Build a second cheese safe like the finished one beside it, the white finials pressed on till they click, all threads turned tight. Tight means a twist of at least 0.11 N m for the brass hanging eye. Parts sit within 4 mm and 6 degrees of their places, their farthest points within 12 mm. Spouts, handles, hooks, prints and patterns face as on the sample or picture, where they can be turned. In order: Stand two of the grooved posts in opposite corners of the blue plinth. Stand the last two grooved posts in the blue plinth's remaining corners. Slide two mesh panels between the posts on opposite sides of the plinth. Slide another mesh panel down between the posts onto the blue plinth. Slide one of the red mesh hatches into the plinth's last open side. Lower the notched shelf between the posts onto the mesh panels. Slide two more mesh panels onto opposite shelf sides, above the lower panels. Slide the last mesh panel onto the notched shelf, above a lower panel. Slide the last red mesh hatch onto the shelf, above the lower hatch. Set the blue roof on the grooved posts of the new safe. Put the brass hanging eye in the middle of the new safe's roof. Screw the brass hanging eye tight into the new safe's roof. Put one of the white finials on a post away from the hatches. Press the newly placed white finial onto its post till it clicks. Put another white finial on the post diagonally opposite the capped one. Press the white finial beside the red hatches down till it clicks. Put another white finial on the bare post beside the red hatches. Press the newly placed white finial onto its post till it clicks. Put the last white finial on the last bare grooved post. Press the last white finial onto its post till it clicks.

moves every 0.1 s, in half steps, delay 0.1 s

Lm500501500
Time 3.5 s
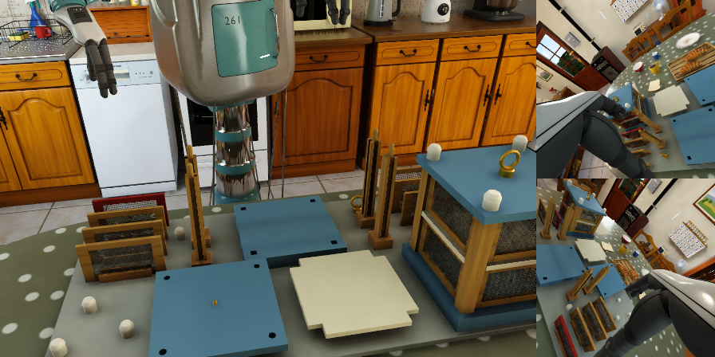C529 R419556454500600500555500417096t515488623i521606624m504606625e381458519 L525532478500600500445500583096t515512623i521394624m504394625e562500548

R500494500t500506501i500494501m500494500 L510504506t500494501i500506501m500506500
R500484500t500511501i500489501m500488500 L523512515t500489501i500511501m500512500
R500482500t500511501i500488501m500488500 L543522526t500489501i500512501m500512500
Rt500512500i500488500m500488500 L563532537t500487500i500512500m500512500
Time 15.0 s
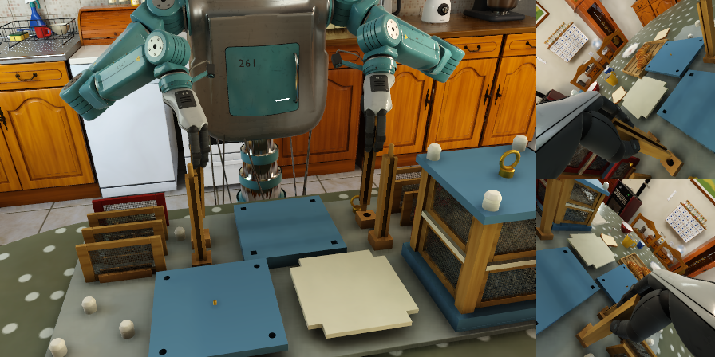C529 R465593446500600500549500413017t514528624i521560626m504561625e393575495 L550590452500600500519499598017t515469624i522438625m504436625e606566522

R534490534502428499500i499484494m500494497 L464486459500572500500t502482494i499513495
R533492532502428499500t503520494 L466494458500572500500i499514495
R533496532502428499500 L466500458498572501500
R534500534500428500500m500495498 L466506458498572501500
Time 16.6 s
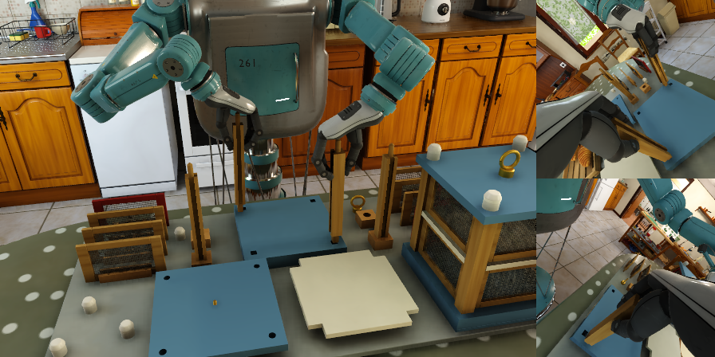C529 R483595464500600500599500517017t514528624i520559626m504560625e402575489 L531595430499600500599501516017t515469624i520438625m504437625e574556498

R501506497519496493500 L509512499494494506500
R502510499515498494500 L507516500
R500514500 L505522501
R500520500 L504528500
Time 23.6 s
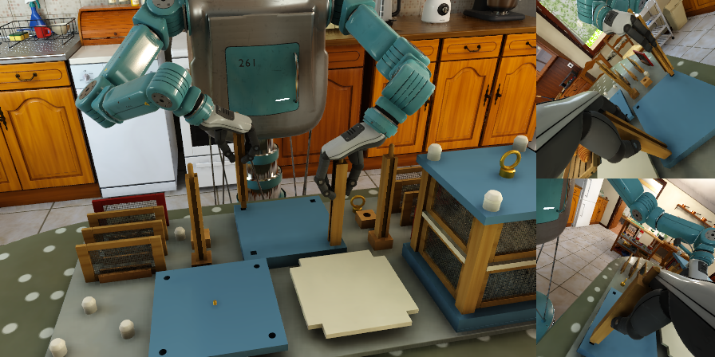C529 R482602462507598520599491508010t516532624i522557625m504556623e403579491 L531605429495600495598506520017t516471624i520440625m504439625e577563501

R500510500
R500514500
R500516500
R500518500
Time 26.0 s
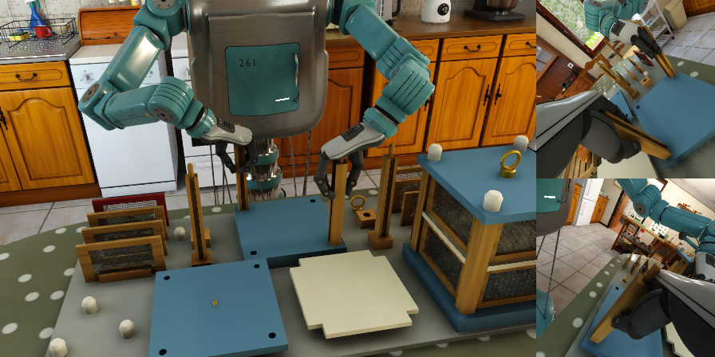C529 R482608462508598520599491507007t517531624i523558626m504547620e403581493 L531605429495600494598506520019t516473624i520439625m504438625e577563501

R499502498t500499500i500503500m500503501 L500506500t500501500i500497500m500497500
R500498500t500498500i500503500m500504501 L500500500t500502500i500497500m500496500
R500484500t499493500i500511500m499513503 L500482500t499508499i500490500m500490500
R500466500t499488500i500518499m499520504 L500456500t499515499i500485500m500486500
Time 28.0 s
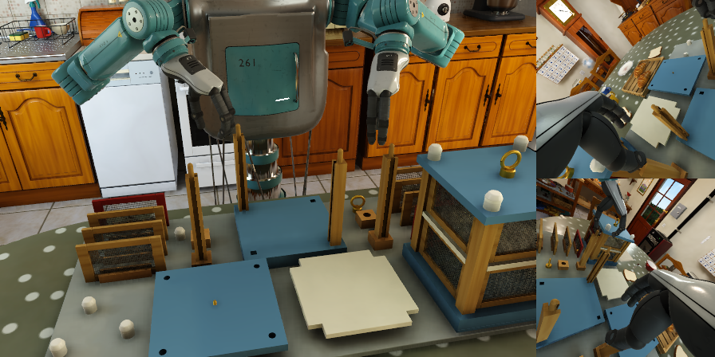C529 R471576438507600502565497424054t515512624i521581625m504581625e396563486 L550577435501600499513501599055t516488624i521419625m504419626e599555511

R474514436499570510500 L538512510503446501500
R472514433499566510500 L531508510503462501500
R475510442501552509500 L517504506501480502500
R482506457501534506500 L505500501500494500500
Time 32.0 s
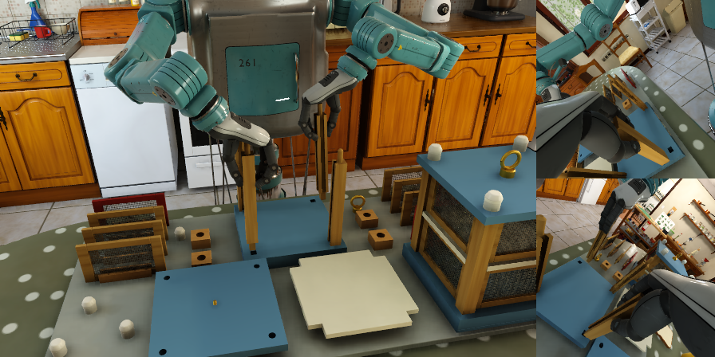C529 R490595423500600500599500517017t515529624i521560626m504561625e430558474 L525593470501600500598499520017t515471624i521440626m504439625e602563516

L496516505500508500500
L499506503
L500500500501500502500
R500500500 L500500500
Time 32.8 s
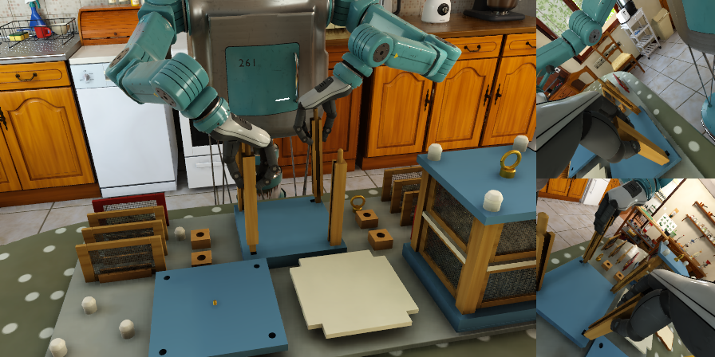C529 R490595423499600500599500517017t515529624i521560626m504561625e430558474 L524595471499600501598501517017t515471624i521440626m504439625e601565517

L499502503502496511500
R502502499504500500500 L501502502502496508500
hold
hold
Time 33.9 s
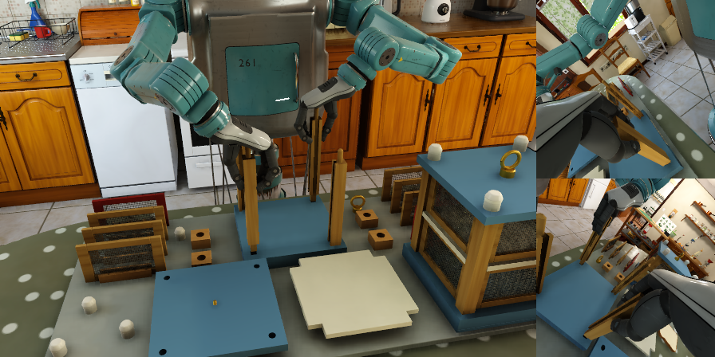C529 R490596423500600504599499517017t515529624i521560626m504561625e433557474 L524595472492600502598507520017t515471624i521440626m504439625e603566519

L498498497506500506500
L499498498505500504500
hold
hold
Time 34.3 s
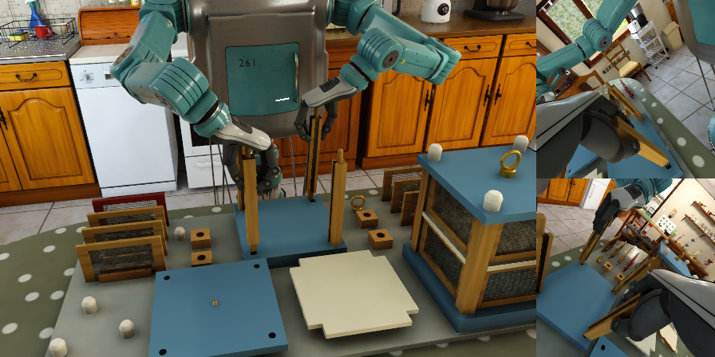C529 R490596423500600504599499517017t515529624i521560626m504561625e432557474 L524594471488599506597510520017t515471624i521440626m504439625e602567519

hold
R500502500 L498500501498500497500
R500504500 L498500501497500490500
R500508500 L498504501
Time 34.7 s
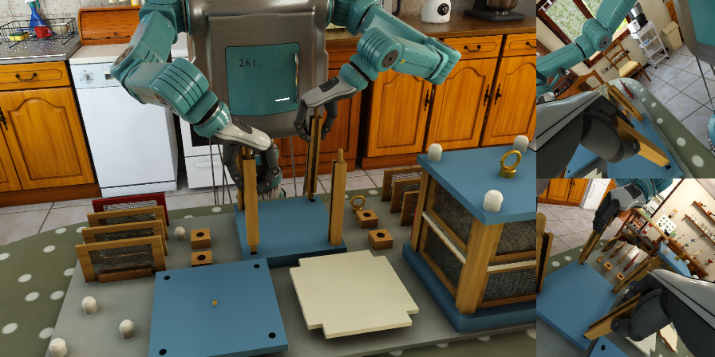C529 R490596423500600504599499517017t515529624i521560626m504561625e433557474 L523594472491599505598507520017t515471624i521440626m504439625e602566518

R500512500 L500512500
R500516500 L500518500
R500518500 L502518499
R499520498 L502524499
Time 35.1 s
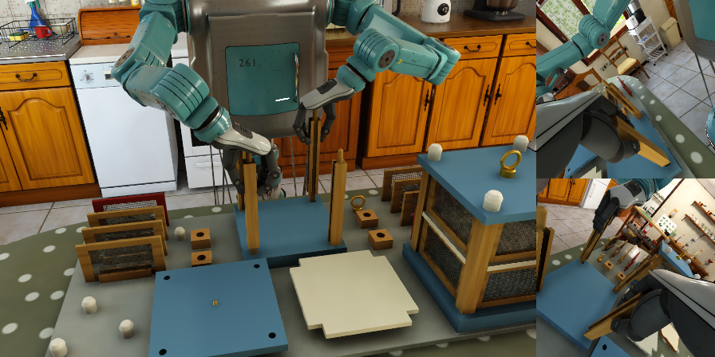C529 R490599423500600503599499517016t515529624i521560626m504561625e433558474 L523595472492600505598507520017t515471624i521440626m504439625e602567518

R499524498500500500500t501520494m501494498 L502530499
Lt501481494i500515494m501505499
hold
hold
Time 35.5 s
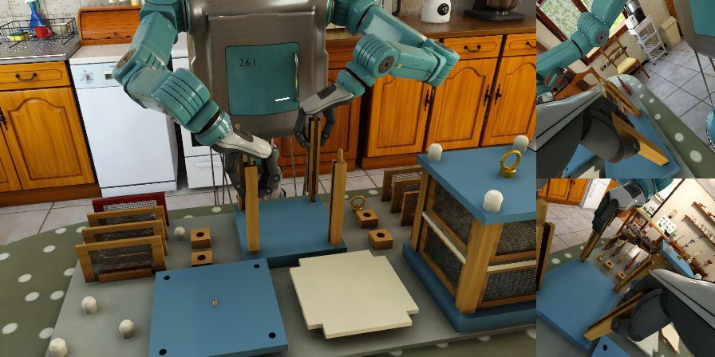C529 R490600423501600503599499517016t515529624i521560626m504561625e433559474 L523598471492600505598507520017t515471624i521440626m504439625e601568519

R495528499 L502534499
R495540499 L502554499
R495546499 L503558501
R495550499 L504560502503502498500t504479494i498512496m500505498
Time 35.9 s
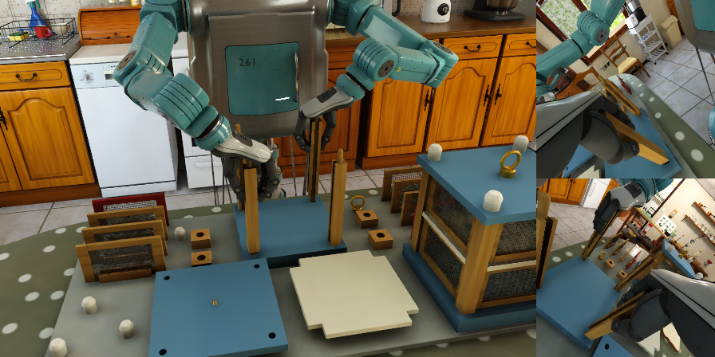C529 R490603423501600502599499517016t514529624i521560625m505561625e433560475 L523600471492600503598508520017t513473624i522442625m505440625e601569519

R494552497 L505568504
R494548497 L505572504e501520513
R500502493503500501500 L500502493503500501500
L501502490503500501500
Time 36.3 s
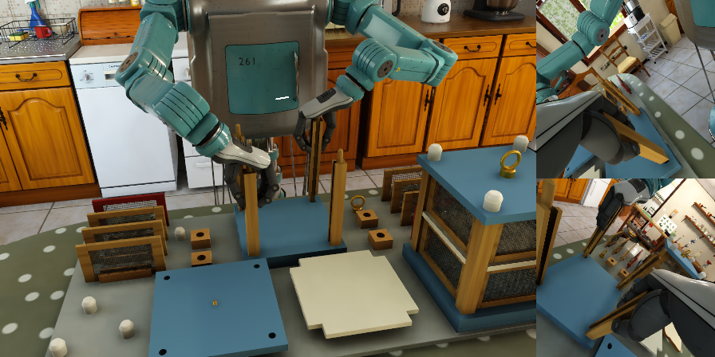C529 R490605423501600502599499517017t514528624i521559625m505561625e434561475 L524600471494600503598506520017t513473624i521442625m504440625e601568519

hold
R497504502 L500506504
hold
R497504499 L499506503
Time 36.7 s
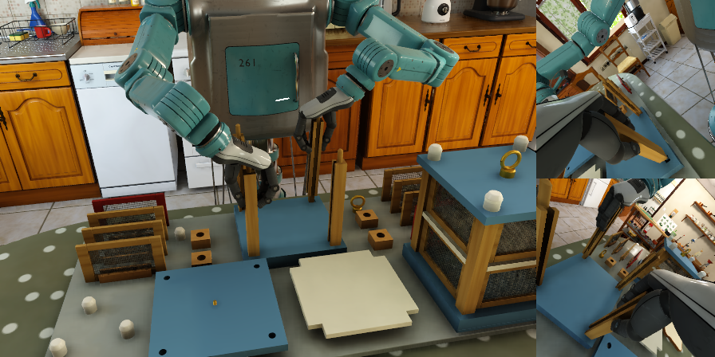C529 R490605422501600503599499517017t515528624i521559625m505560625e434561475 L523600470492600502598507520017t513473624i521442625m504441625e601568519

R498504504 L497506511504500500500
R498504504501502502500 L498506513505500501500
R498504504 L498506508
hold
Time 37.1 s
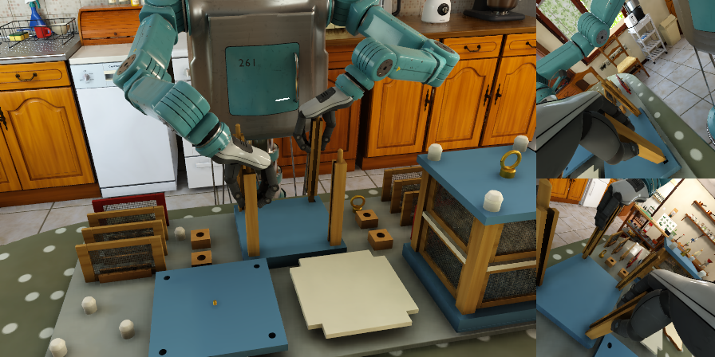C529 R490605423500600503599499516017t514528624i521559625m505560625e433561475 L523600471492600503598507520017t511473624i521443625m504440625e602568519

hold
hold
L497506506503494498500
L496506509502488496500
L496508509501492497500
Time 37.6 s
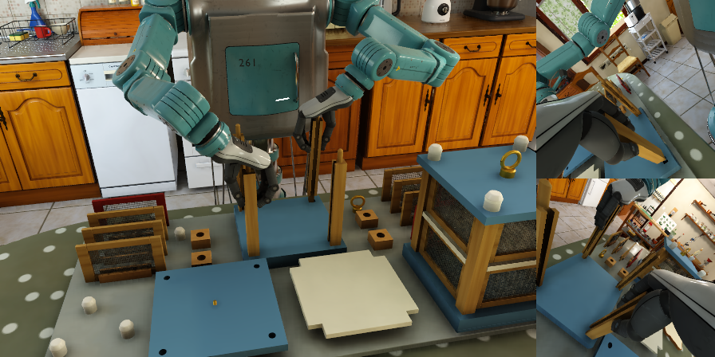C529 R490605423501600503599499516017t514528624i521559625m505560625e432562475 L523600472494600502597505523017t511473624i521443625m504440625e602568520

L499510505t508479494
L499512503
L499518503
L499524503
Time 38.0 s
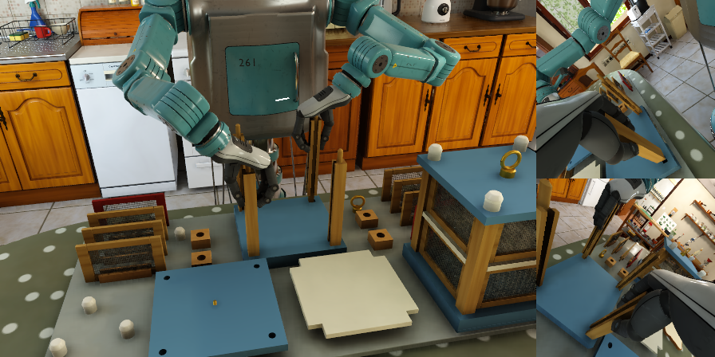C529 R490605423501600502599499516017t514528624i521559625m505560625e432562475 L523600472495600501597505525017t511473624i521443625m504440625e603568520

L500532504t505478494
L500540504
L502546503
L502546503507500500500
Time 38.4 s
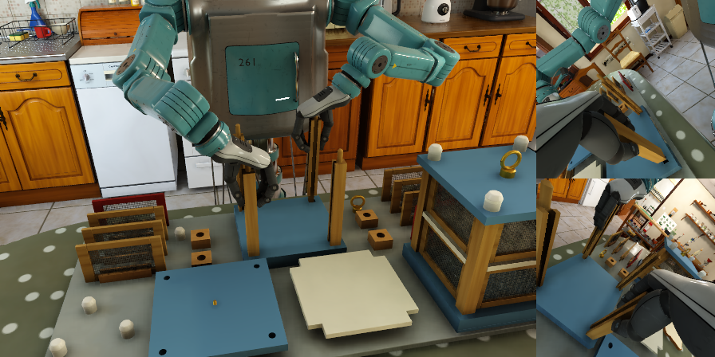C529 R490605423501600502599499516017t513528624i521559625m505560625e432562476 L522601472494600500597505525017t511474624i521443625m504441624e602569520

hold
hold
L503534505
L503520505
L502510503
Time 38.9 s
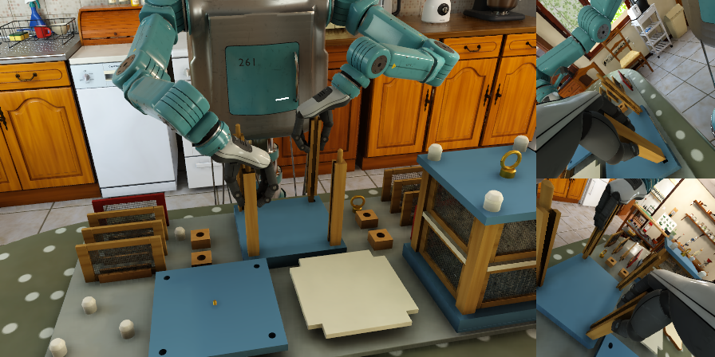C529 R490605423501600502599499516017t513528624i521559625m505560625e432562476 L522600472495600500597505526017t511474624i521443625m504441624e602568520

R499504498 L501502502
L498500501502496499500
L497500499501494497500
L499498498
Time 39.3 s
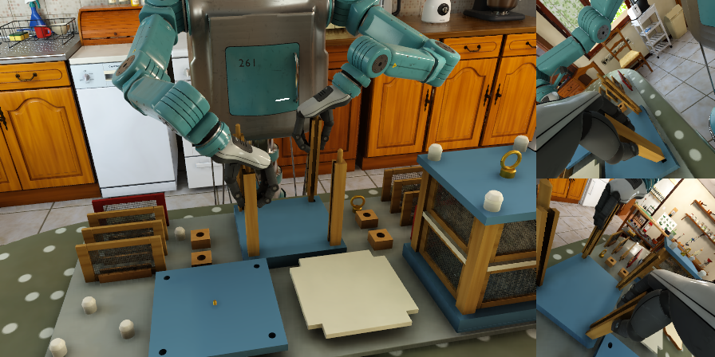C529 R490605423500600503599499516017t514528624i521559625m505560625e432562475 L523600472496600501596504527017t511473624i521443625m504440625e602568520

hold
L499500498
L499500498
hold
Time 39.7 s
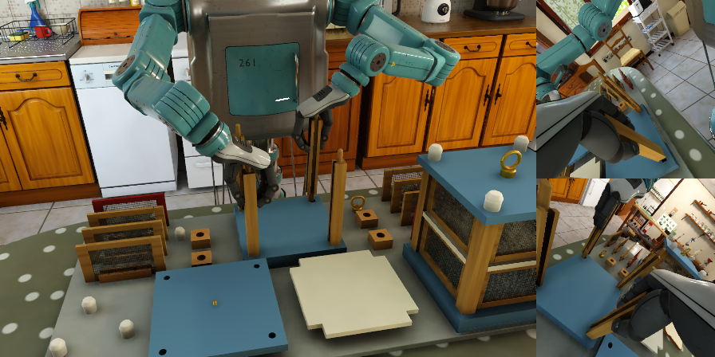C529 R490605423500600503599499516017t514528624i521559625m505560625e432562475 L522600472496600502596503528017t512473624i521442625m504440625e602568519

L500494500
L500490500501500497500
L501492497500502496500
L500498496501504495500
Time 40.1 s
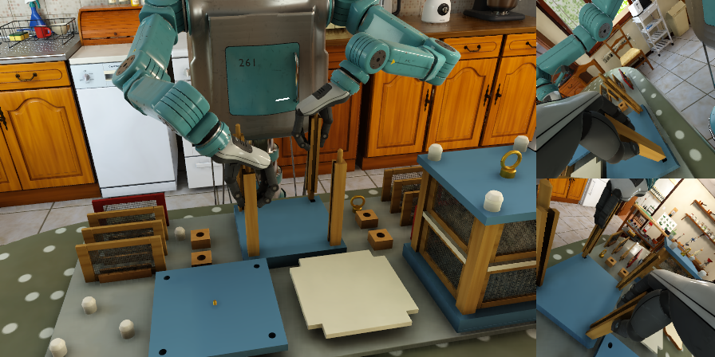C529 R490605423500600503599499516017t514528624i521559625m505560625e432562475 L523599472498600502596502527017t512473624i521442625m504440625e602567518

Lt503479494i499512495
hold
hold
L501504502497502499500
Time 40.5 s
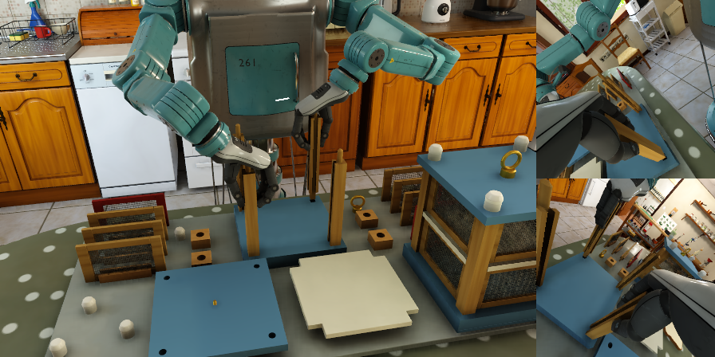C529 R490605423500600503599499516017t514528624i521559625m505560625e432562475 L523599472499600502596500526017t512473624i520442625m504440625e601567517

L503508501
L503510501
L500510500
L500512500
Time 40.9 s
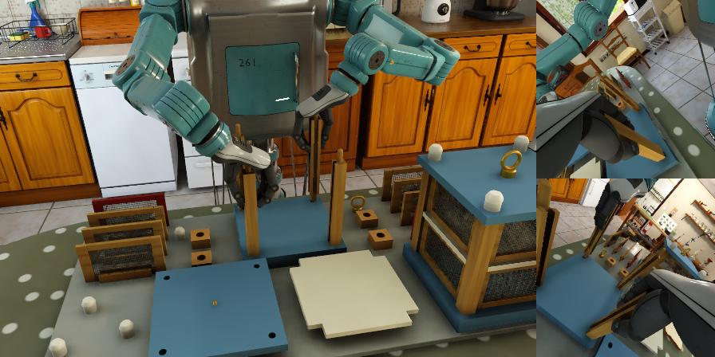C529 R490605423500600503599499516017t514528624i521559625m505560625e432562475 L523600472500600501597500525017t512473624i520442625m504440625e601567518

L500514500
L500522500
L500528500
Lt505478493
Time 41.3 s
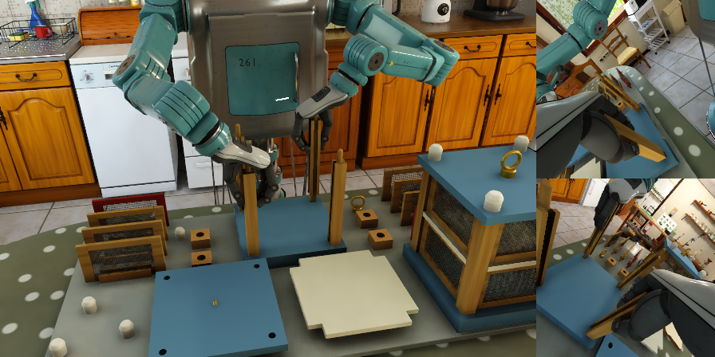C529 R490605423500600502599499516017t513528624i521559625m505560625e432562475 L523600472499600500597500526017t512473625i520443625m504440624e601568518

L503528501
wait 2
L503516501
L503504501
L501494502
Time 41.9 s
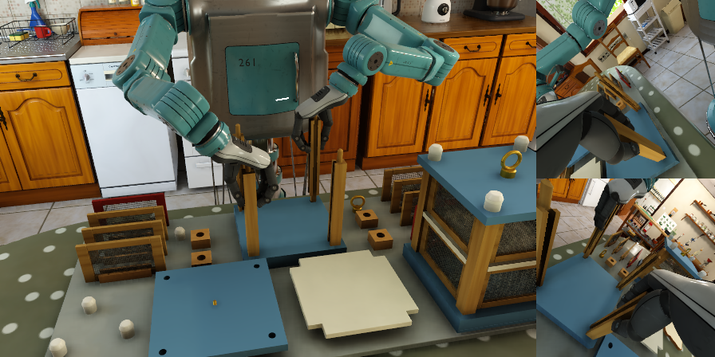C529 R490605423501600502599499516017t513528624i521559625m505560625e432562475 L523600472500600501597500525017t512473624i520442625m504440625e601567518

L499488503
L498488501
hold
L500502500
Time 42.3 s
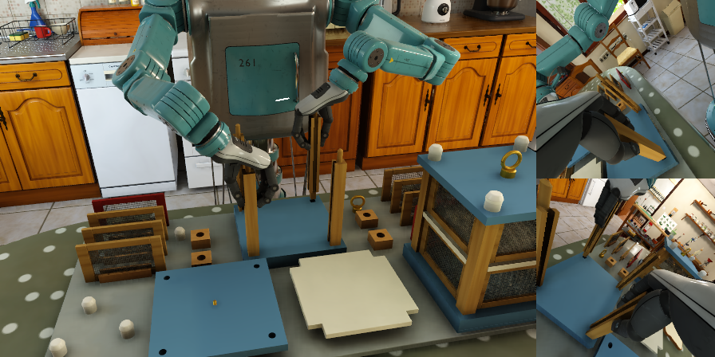C529 R490605423500600503599499516017t514528624i521559625m505560625e432562475 L523599472500600501597500526017t513473624i520442625m504440625e601567518

L500508500
L500508500
Rm500493497
hold
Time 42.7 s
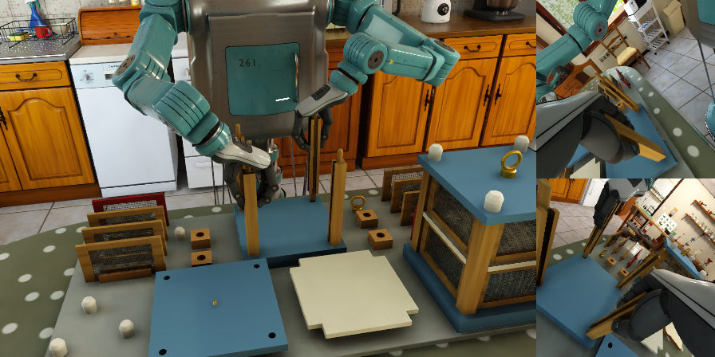C529 R490605423500600503599499516017t514528624i521559625m504560625e432562475 L523600473500600501597500526017t513473624i520442625m504440625e601567518

hold
L499502498
L500502496
hold
L499502498
L500504500
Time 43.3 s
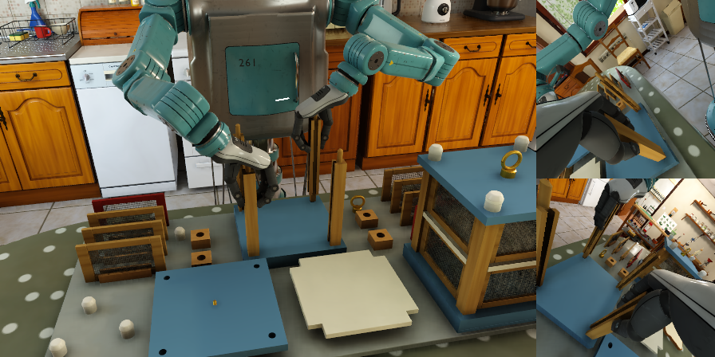C529 R490605423500600503599499516017t514528624i521559625m504560625e432562475 L523600472500600501597500526017t513473624i520442625m504440625e601568518

L500506500
L500508500
L500508500
L500508500
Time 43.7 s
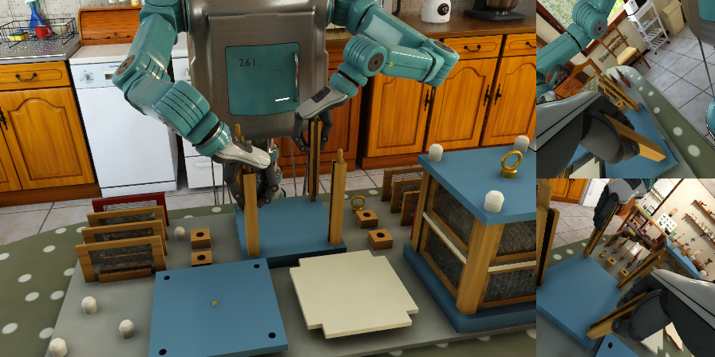C529 R490605423500600503599499516017t513528624i521559625m504560625e432562475 L523601472500600501597500526017t513473624i520442625m504440625e601568518

hold
hold
L500510500
L500516500
L500522500
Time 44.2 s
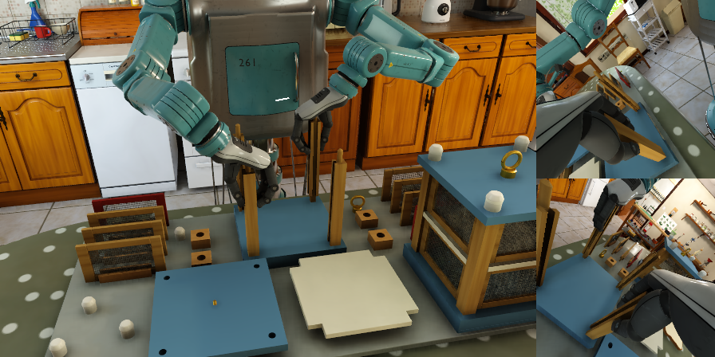C529 R490605423500600503599499516017t513528624i521559625m504560625e432562475 L523601472500600501597500526017t513473624i520442625m504440625e601568518

L500526500
L503532501
L503536501
L503536501
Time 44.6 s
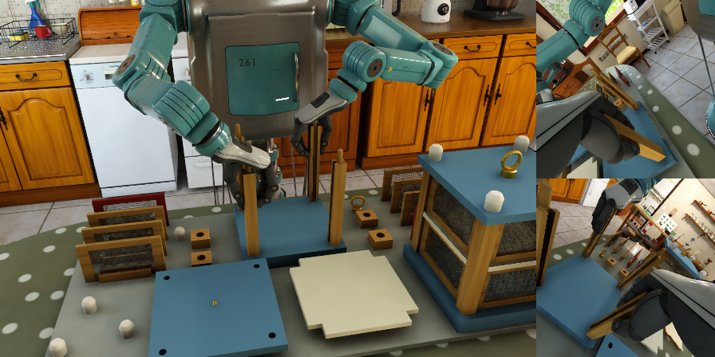C529 R490605423500600503599499516017t513528624i521559625m504560625e432562475 L523604472500600501597500526017t513473624i520442625m504441624e601569519

L503534501
L503528501
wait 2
R501506497t502511498i500493498m500497499 L501516502t502489497i500506498m500502499
Rt500501500i500500501m500499500 L500508500t500501500i500501500m500501500
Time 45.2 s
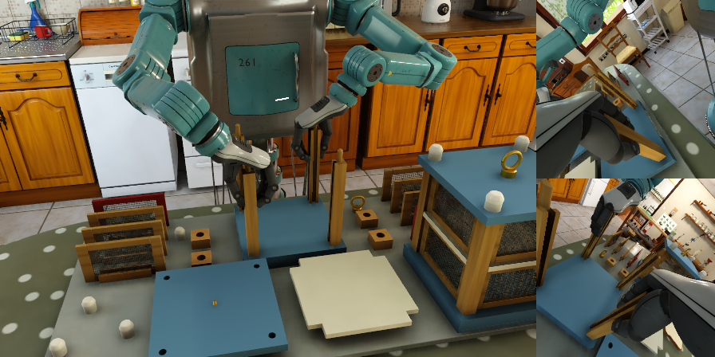C529 R490605423500600502599499516017t513528624i521559625m504560625e432562475 L523606472500600501597500526017t513473624i520442625m504441624e601570519

R500504500t500499500i500501500m500501500 L500504500i500499500m500499500
R498498501t500499500i500502500m500502500 L500504500t500501500i500498500m500498500
R497476499t500498499i500502499m500503499 L500500500t500501500i500498500m500497500
R499448498t500498500i500503500m500503500 L500494500t500502500i500497500m500497500
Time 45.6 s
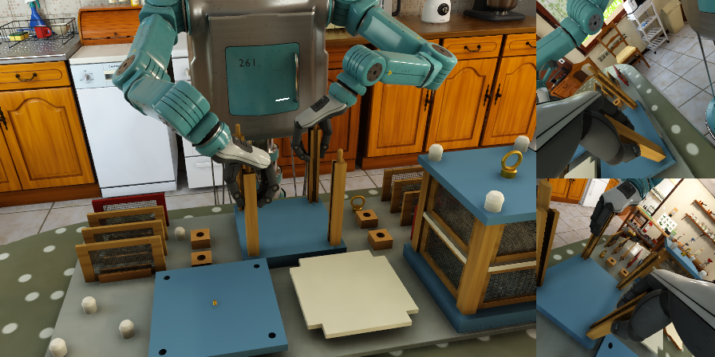C529 R490605423500600503599499516021t513526625i521562626m504562625e432561475 L522606472500600501597500526021t513476624i520441625m504439625e601570519

R502416499t501496500i500507500m500506500 L500476500t501503500i500492500m500494500
R500398500t501499500i500506500 L500450500t502502500
R500398500t501501500 L500420500t502499500m500496501
R497412499t501502500m500501500 L500400500t502497500i501497500m500498501
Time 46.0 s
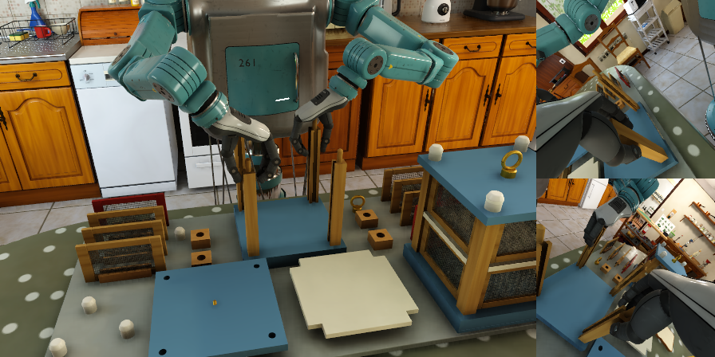C529 R490586423500600503599499516029t514523624i521568626m504568625e432552473 L523598472500600501597500526030t514478625i520433625m504433625e601566517

R487442498500506500500 L500396500
R470474497500514500500 L502404499
R440504493500528500500e429520509 L510428497500496500500t500499500
R415524490500542500500e402536523 L522456494500488500500
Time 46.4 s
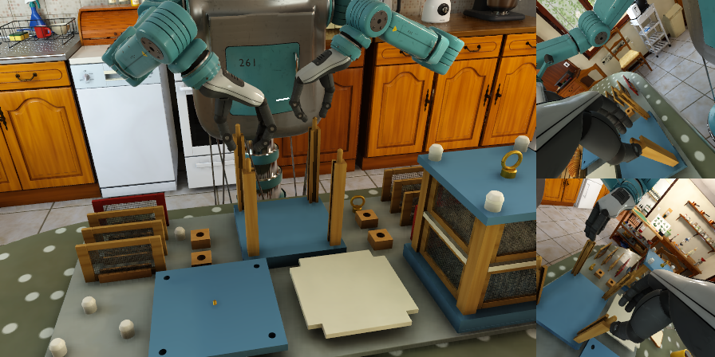C529 R487576423500600503599499511028t515525625i521568626m504568625e429550473 L523579472500600501597500525029t515476624i521432625m504432625e600558513

R403540490500558500500e389546535 L545482490500480500500
R401548489498568501500 L568502486500472500500
R403552490498572501500 L588520481500460500500
R409550491500574500500 L596534478500450500500
